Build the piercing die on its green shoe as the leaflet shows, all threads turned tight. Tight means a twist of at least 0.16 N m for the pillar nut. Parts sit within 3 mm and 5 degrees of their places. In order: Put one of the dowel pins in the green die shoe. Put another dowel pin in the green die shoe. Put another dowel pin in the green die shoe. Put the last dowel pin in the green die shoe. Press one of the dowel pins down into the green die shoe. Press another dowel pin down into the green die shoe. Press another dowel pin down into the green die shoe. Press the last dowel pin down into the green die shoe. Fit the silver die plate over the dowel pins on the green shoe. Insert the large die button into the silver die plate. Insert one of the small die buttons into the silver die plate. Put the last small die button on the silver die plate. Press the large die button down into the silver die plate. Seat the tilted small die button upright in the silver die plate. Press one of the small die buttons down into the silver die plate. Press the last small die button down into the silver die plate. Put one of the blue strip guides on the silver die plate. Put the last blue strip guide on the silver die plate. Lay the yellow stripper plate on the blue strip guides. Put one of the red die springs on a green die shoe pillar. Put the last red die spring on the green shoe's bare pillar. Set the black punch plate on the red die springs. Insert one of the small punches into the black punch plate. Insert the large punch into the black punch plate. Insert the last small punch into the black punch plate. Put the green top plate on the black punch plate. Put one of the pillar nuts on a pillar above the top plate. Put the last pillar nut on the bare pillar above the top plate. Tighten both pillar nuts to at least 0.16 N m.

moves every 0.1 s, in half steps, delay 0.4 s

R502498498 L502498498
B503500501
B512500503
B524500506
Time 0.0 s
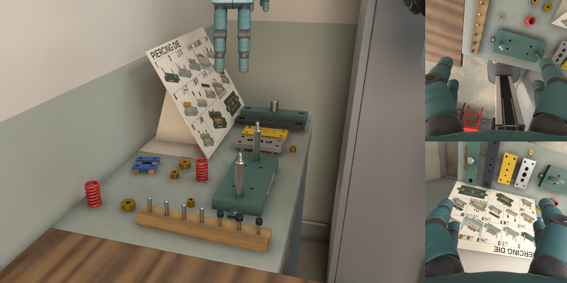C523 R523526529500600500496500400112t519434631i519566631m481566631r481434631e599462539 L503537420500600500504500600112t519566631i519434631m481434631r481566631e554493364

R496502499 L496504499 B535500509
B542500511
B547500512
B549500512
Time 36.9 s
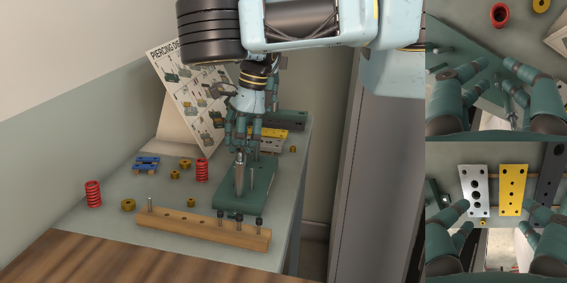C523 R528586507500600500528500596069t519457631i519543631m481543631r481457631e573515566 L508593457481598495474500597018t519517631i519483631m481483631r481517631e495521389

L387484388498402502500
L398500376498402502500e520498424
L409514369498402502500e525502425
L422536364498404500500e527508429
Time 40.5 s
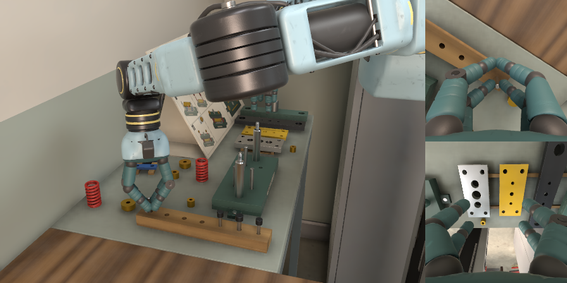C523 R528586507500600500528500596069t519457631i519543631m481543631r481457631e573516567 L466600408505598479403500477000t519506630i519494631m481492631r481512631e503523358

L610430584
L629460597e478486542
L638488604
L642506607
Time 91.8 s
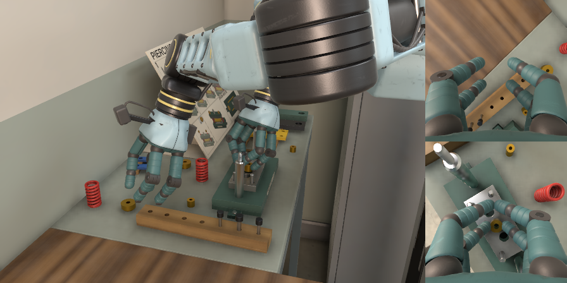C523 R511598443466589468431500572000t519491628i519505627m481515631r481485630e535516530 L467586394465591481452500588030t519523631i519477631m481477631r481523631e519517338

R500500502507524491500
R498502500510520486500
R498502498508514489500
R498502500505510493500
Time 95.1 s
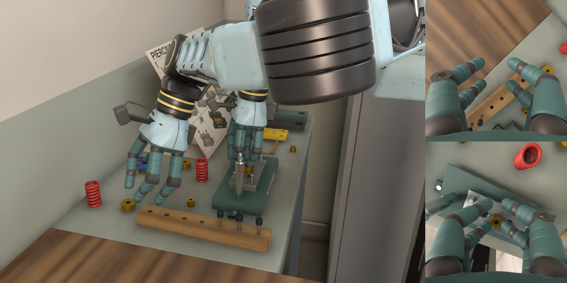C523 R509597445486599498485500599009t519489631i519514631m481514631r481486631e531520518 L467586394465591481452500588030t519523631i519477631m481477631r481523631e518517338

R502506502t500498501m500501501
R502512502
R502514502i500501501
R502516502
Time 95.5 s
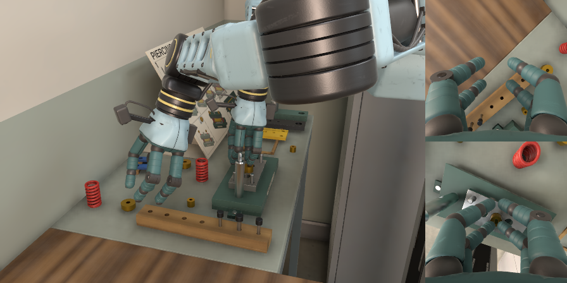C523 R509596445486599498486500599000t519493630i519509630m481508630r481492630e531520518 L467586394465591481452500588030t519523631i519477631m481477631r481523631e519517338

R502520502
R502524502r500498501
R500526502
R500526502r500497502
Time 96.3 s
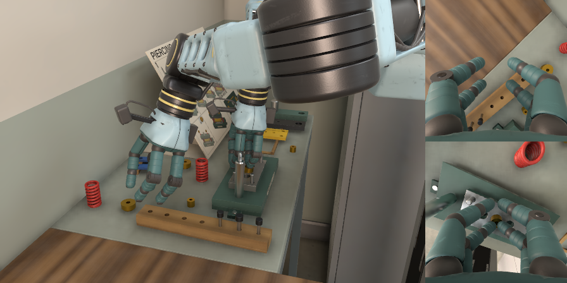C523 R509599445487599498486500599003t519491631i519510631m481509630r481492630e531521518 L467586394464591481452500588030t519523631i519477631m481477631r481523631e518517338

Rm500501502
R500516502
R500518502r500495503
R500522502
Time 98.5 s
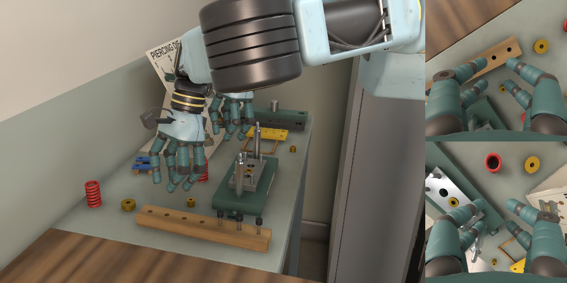C523 R503589468487599490438500579026t519479631i519521631m481522632r481477631e541514541 L477594416481596481430500571025t519521631i519480631m481480631r481520631e505520354

R617498589498408498500
R605510563500424498500
R581516542500442498500
R550516523500464498500
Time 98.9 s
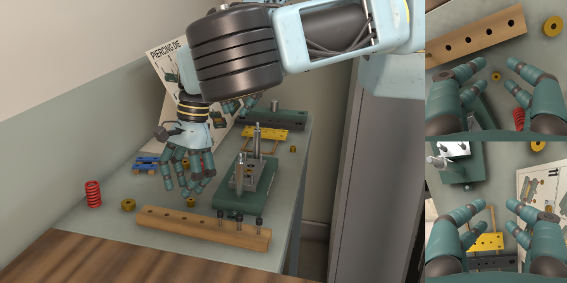C523 R511584492494598482405500530026t519479631i519521631m481521632r481479631e561511560 L480601423487598483422500563026t519521631i519480631m481479631r481521631e502524360

hold
hold
R504500499502500498500
hold
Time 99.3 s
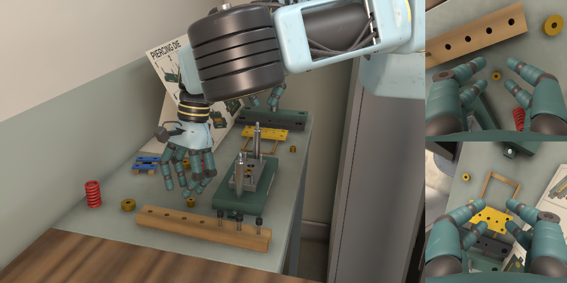C523 R528585505502598479401499484026t519479631i519521631m481521632r481479631e580513569 L481601423487598484422500563026t519521631i519479631m481479631r481521631e502524360

hold
hold
L502500500
hold
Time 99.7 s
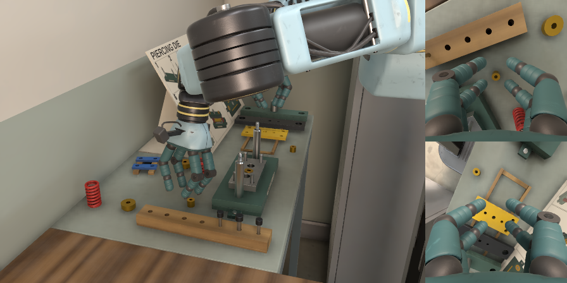C523 R531586506505598479403500476026t519479631i519521631m481521632r481479631e582514569 L480601423487598484423500563026t519521631i519479631m481479631r481521631e502524360

R500500498
hold
hold
R502500498
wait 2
L502516498
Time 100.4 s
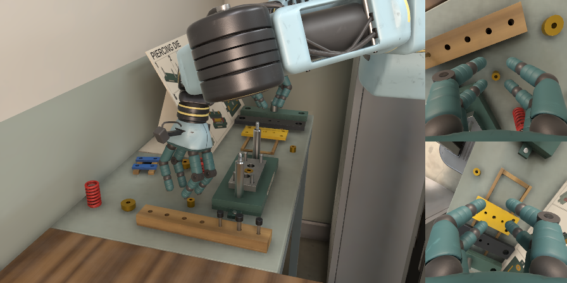C523 R531586506505598480403500477026t519479631i519521631m481521632r481479631e582514569 L480601423487598484423500563026t519521631i519479631m481479631r481521631e502524360

L502532498
L502544498
L502544500
L502530500
L502516500
hold
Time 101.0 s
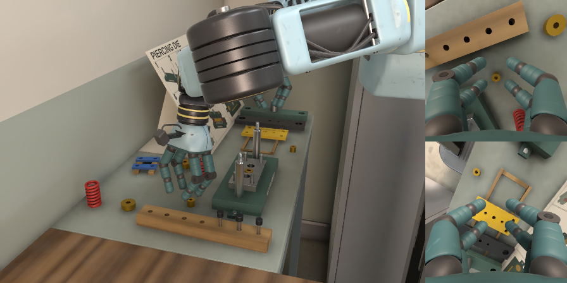C523 R531586506505598480403500477026t519479631i519521631m481521632r481479631e581514569 L480604423487598484422500563026t519521631i519479631m481479631r481521631e502525361

hold
hold
hold
Lt500495500i500505500m500506500r500495500
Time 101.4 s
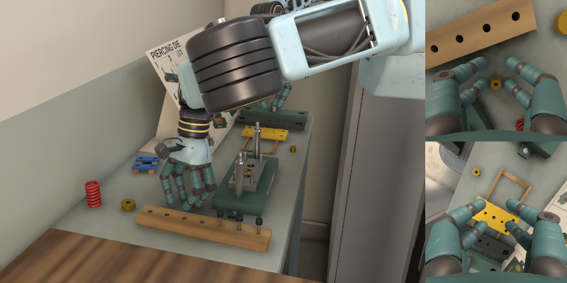C523 R531586506505598480403500477026t519479631i519521631m481521632r481479631e581514569 L480609423487598484423500563026t519521631i519479631m481479631r481521631e502528362

hold
Lt500494500i500505500m500506500r500495500
Lt500495500i500505500m500506500r500495500
Lt500498499i500502499m500503499r500498499
Lt500496498i500506497m500507497r500493497
Lt500494497i500510496m500512495r500488495
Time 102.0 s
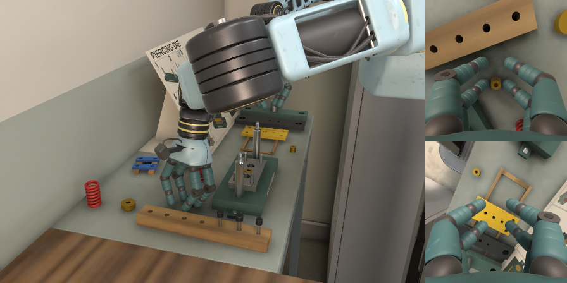C523 R531586506505598480403500477026t519479631i519521631m481521632r481479631e581514569 L480610423487598484423500563019t519518631i519483631m481483631r481518631e502528362

L502494500t500493498i500511496m500513495r500487495
L502484502500498500500m500512495
L506464515t500498499
L515446534500496500500t500501500i500499500m500508497r500492497
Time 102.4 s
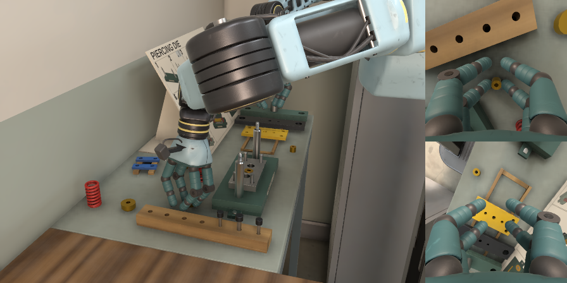C523 R531586506505598480403500477026t519479631i519521631m481521632r481479631e581514569 L480610423487598484423500563010t519513630i519487630m481486631r481515631e502528362

L535438569500494500500t500504501i500495502m500503499r500496499e477482550
L560440596500490500500i500495502e472488577
L588448608500488500500t500499500i500501500m500508497r500492497e472496593
L611460600500486500500t500496498i500506497m500513495r500487495e478504594
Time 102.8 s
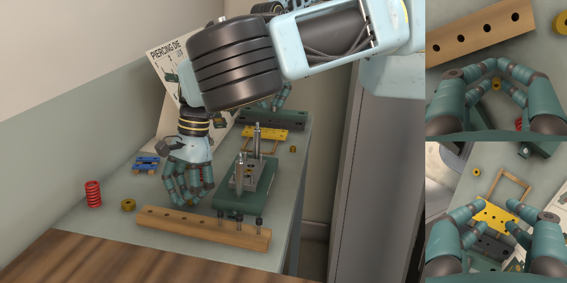C523 R531586506505598480403500477026t519479631i519521631m481521632r481479631e581514569 L481607423487598484422500563000t519508629i519495627m481487631r481514630e502527362

L627474577500488500500e485506585
L629490551500488500500i500504498m500512495r500488495e493516572
L605512526t500501501i500499501m500508497r500492497
L573530511500494500500t500504502i500495503m500503499r500496499
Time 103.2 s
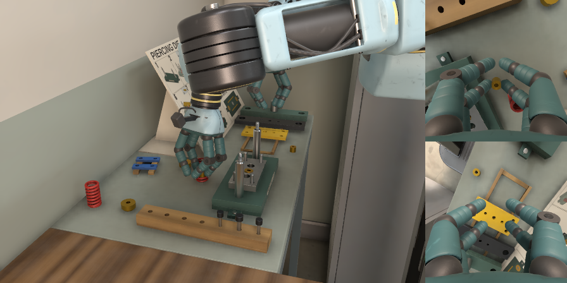C523 R531586506505598480403500477026t519479631i519521631m481521632r481479631e581514569 L488598437488598483419500559004t519511629i519491629m481487631r481514631e498525372

L539530502502496498500i500495502
Lt500499500i500501500m500508497r500492497
Lt500495498i500506497m500513495r500487495
hold
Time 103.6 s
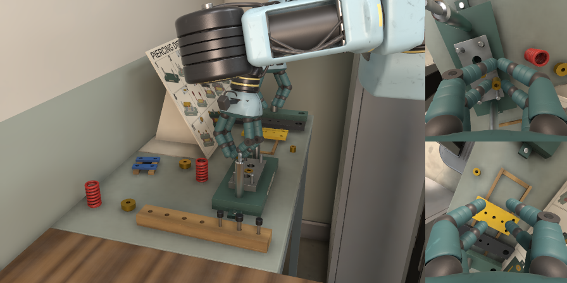C523 R531586506505598480403500477026t519479631i519521631m481521632r481479631e581514569 L508595448488598482415499553000t519509628i519494627m481487631r481514631e496527385

Lm500512495r500488495
Lt500501500i500499500m500508497r500492497
Lt500504502i500495502m500503499r500497499
L500500498
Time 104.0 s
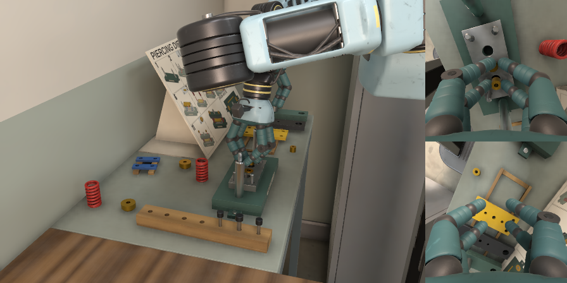C523 R531586506505598480403500477026t519479631i519521631m481521632r481479631e581514569 L513599448489598482415500552000t519509629i519493628m481487631r481514631e497530387

L499500496t500499500i500501500m500508497r500492497
Lt500495498i500506497m500513495r500487495
hold
Lt500498499m500512495r500488495
Lt500501500i500499501m500508497r500492497
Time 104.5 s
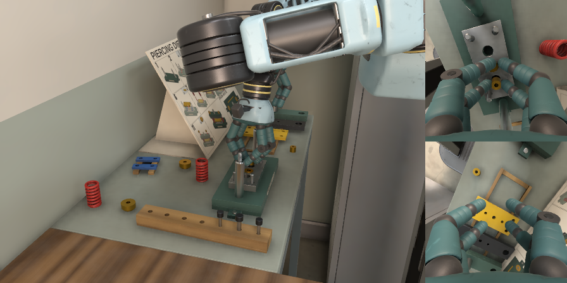C523 R531586506505598480403500477026t519479631i519521631m481521632r481479631e581514569 L513599448489598482415500552004t519511630i519491629m481487631r481514631e497530387

Lt500504501i500495502m500503498r500497498
hold
L502500498496500503500t500499500i500501500m500509497r500491497
L502500498489500508500t500496498i500506497m500512495r500487495
L502502500485500510500m500512495
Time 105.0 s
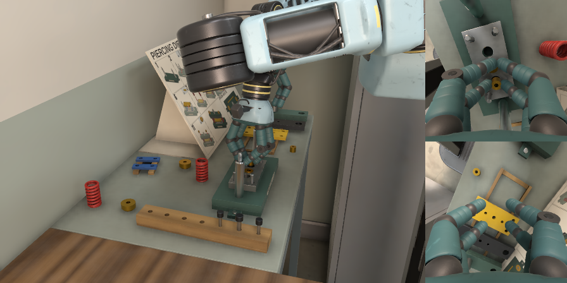C523 R531586506505598480403500477026t519479631i519521631m481521632r481479631e581514569 L513599448489598482415500552000t519509629i519494628m481487631r481514631e497530386

hold
L504502499494492503500t500501501i500499501m500508497r500492497
L506502499498478500500t500504502i500495502m500503499r500497499
L508502497500464500500i500495502
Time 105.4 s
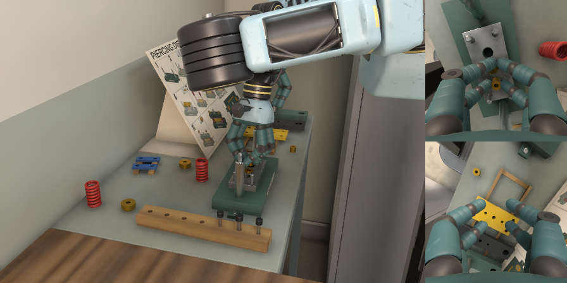C523 R531586506505598480403500477026t519479631i519521631m481521632r481479631e581514569 L513599448487597479415500552000t519508628i519494628m481487630r481514630e497530387

L508502499502456500500t500499500i500501500m500508497r500492497
L506502497508456497500t500495498i500506497m500513495r500488495
L505502493514462496500
L503502491515472496500i500504498m500512495
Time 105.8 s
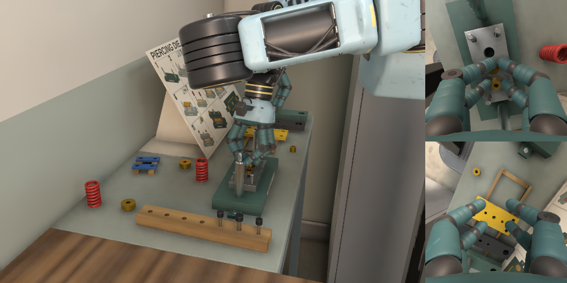C523 R531586506505598480403500477026t519479631i519521631m481521632r481479631e581514569 L513599448487596474411500546002t519510629i519492628m481487631r481514630e497530391

L503504491512480498500t500501500i500499501m500508497r500492497
L503504495506486499500t500504501i500495502m500503499r500496499
L502502498i500495502
Lt500499500i500501500m500508497r500492497
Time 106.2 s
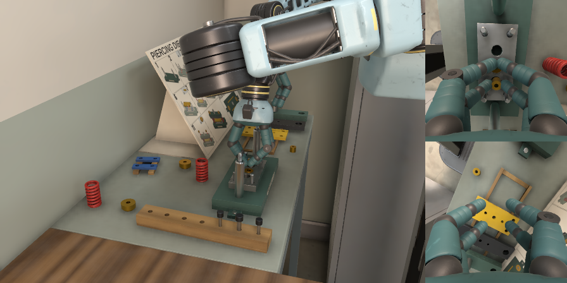C523 R531586506505598480403500477026t519479631i519521631m481521632r481479631e581514569 L514600448494597476403500524000t519508628i519495627m481488630r481514630e497532389

Lt500496498i500506497m500512495r500488495
Li500507497
Lt500498499
Li500503499
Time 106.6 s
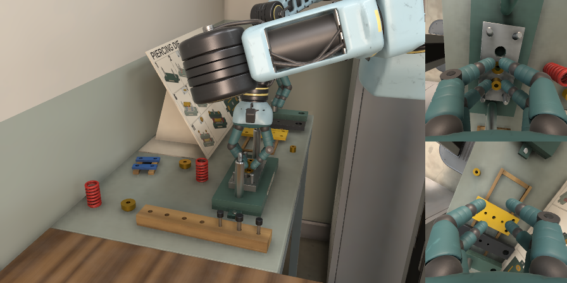C523 R531586506505598480403500477026t519479631i519521631m481521632r481479631e581514569 L515600447497598480401500516004t519511629i519491629m481487631r481514630e498533386

Lt500502501i500498501m500507497r500493498
Lt500508503i500490503m500498500r500501500
Lt500512503i500485504m500492501r500507501
Lt500510502i500486503m500491501r500508501
Lm500491501r500508501
Lm500492501r500507501
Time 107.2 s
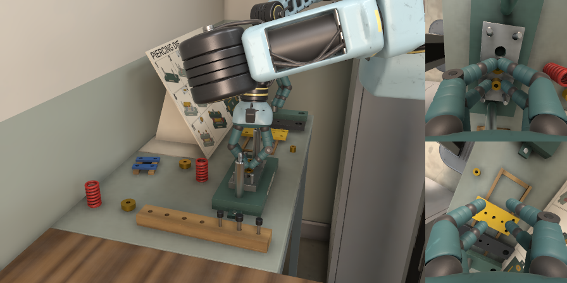C523 R531586506505598480403500477026t519479631i519521631m481521632r481479631e581514569 L515600447497598480401500516000t519509628i519495627m481487630r481514630e498533386

Lt500501500
hold
hold
hold
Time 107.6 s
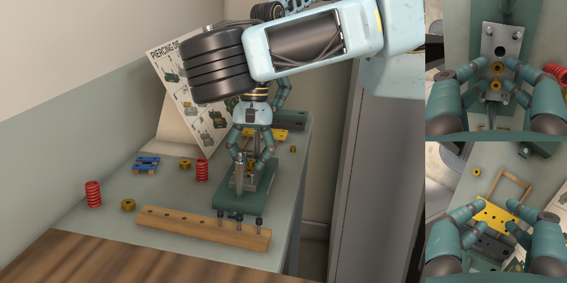C523 R531586506505598480403500477026t519479631i519521631m481521632r481479631e581514569 L514600447497598480401500516024t519520631i519480631m481481631r481520631e498533386

hold
L502486498t500495500i500505500m500504500r500496500
L502474498502500500500r500495500
L501472496508500499500t500495500i500505500m500505500r500495500
L501484494512500498500t500495500i500505500m500505500r500495500
L501494494512500498500t500495500i500505500m500505500r500495500
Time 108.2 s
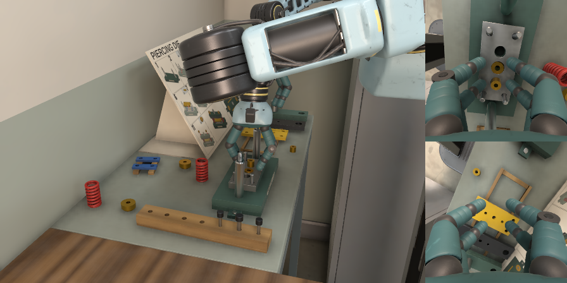C523 R531586506505598480403500477026t519479631i519521631m481521632r481479631e581514569 L515600447497598480401500516026t519521631i519479631m481477631r481523631e498533386

L499498496t500495500i500505500m500505500r500495500
Lt500496500i500505500m500505500r500495500
Lm500505500r500495500
Lt500498499i500503499m500502499r500497499
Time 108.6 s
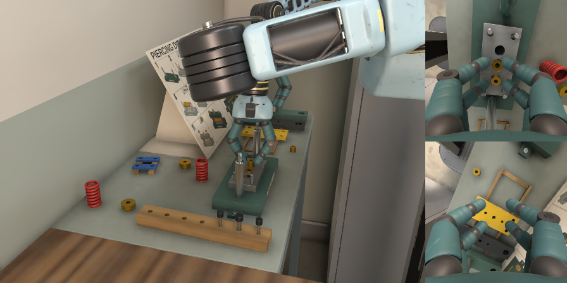C523 R531586506505598480403500477026t519479631i519521631m481521632r481479631e581514569 L514597447497599484401500516013t519514631i519485631m481483631r481517631e497532383

Lt500495498i500508497m500507497r500493497
L502502498t500501500i500501500m500502500r500499500
L502506498t500502501i500498501
L502510498t500502501
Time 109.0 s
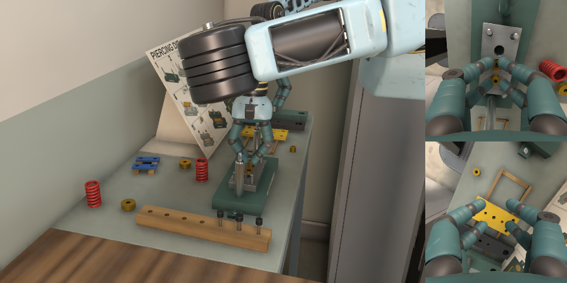C523 R531586506505598480403500477026t519479631i519521631m481521632r481479631e581514569 L514597447498599486401500516004t519510631i519490631m481488631r481512631e498532381

L502514498
L504516497
L504518497
L502522498
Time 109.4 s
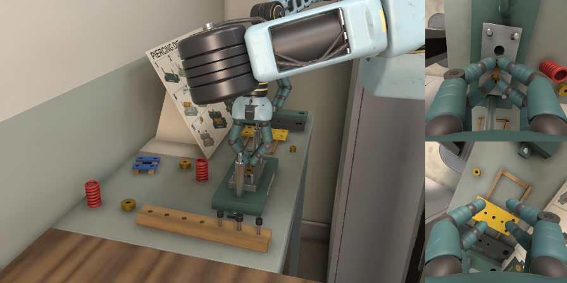C523 R531586506505598480403500477026t519479631i519521631m481521632r481479631e581514569 L514597447498599486401500516002t519509631i519492631m481491631r481509631e498532381

L499524496
L499522496m500500501
Lr500498500
Lr500497500
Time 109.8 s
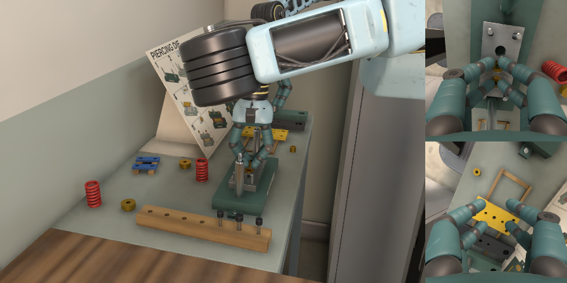C523 R531586506505598480403500477026t519479631i519521631m481521632r481479631e581514569 L515599447497599486401500516003t519510631i519491631m481491630r481509631e498533381

Lm500501501
hold
Lr500497500
R512508484504516501500 L502506498t500512500i500488500m500488501r500511500
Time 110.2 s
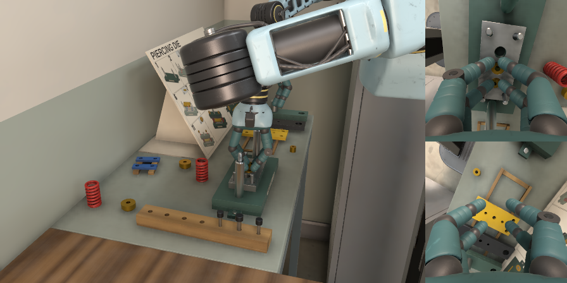C523 R531586506505598480403500477026t519479631i519521631m481521632r481479631e581514569 L514601447498599487401500516003t519510631i519490631m481490631r481511631e498534381

R530522457512546502500 L502500498t500524500i500476500m500472500r500526500
R549540426522578501500e436508480 L493484495t500530500i500469500m500458498r500540498
R564556403528604498500e390520458 L480464487m500458496r500540496e500492498
R562568405528604496500 L451450471498498500500m500477497r500521497e497464468
R549572426521590495500 L417450450498494500500m500499500r500501500
R531560453514562496500 L392458430496492501500m500508502r500493502
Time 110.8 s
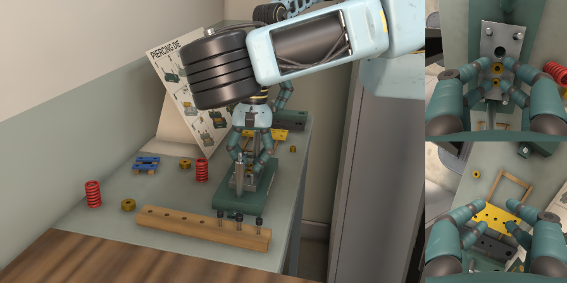C523 R533587504503598482401500485026t519479631i519521631m481521632r481479631e580515569 L514601447498599487401500516025t519521632i519480632m481484631r481517631e498534381

L381468413496492501500m500509502r500493502
R509514491 L382474403494492501500r500496501
L388478392494492501500
L397480383494494503500
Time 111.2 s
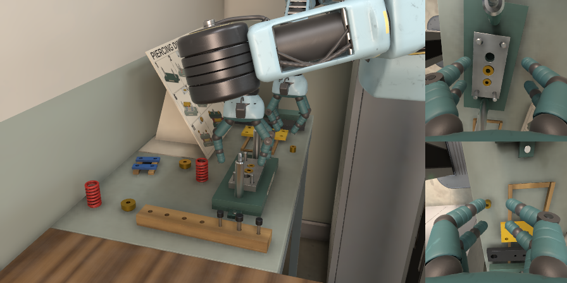C523 R542598490499600497408500539026t519479631i519521631m481521632r481479631e562519561 L508594443498599486401500515068t519542631i519458631m481448629r481550629e498529376

R502500500 L404482375494494503500r500499500
L415486372494492503500
L428488374
L444490385496494501500
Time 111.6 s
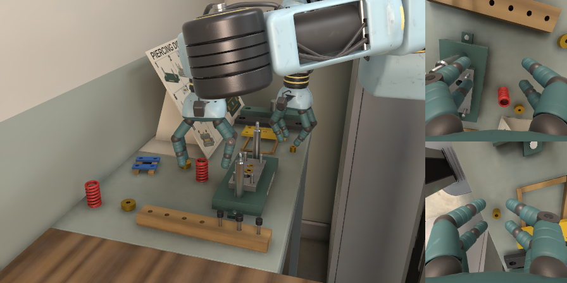C523 R544603487500600500415500552026t519479631i519521631m481521632r481479631e557523558 L488590428499599483401501510069t519542631i519458631m481456631r481544631e501524363

L459492405496494501500
L473494433
L488496463
hold
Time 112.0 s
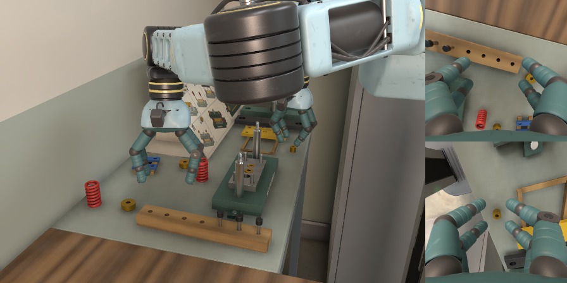C523 R544603487500600500414500552026t519479631i519521631m481521632r481479631e558523558 L473587407499598481400500506069t519542631i519458631m481457631r481543631e508522350

hold
hold
hold
hold
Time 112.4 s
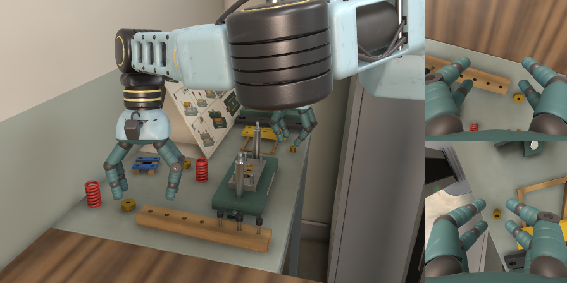C523 R544603487500600500414500552026t519479631i519521631m481521632r481479631e558523558 L467586394500598480400501504069t519542631i519458631m481457631r481543631e512521344

L502500502
L503498504
hold
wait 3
R500516502
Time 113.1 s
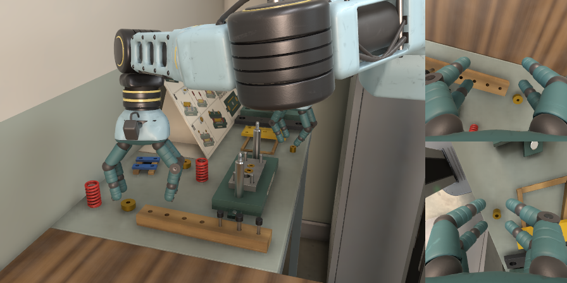C523 R544603487500600500414500552026t519479631i519521631m481521632r481479631e558523558 L467586394499598479400500504069t519542631i519458631m481457631r481543631e512521344

R500532502
R500544502
R500544500
R502530500
hold
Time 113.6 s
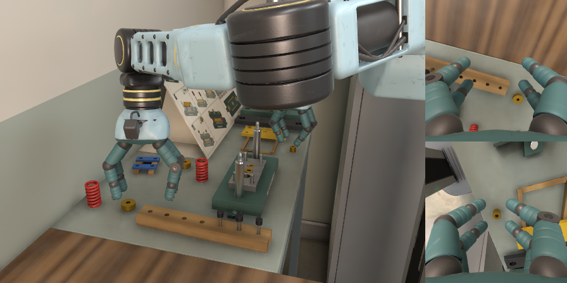C523 R544603487500600500414500552026t519479631i519521631m481521632r481479631e558523558 L467586394499598479400500504069t519542631i519458631m481457631r481543631e512521344

hold
hold
Rt500505500i500495500m500494500r500506500
R502500502
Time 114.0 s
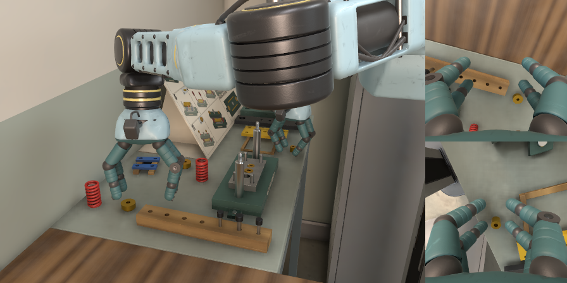C523 R543610487500600500414500552026t519479631i519521631m481521632r481479631e557526557 L467586394499598479400500504069t519542631i519458631m481457631r481543631e512521344

Rt500505500i500495500m500494500r500506500
Rt500505500i500495500m500494500r500506500
Rt500501499i500498499m500497499r500502499
Rt500503498i500495498m500493497r500506497
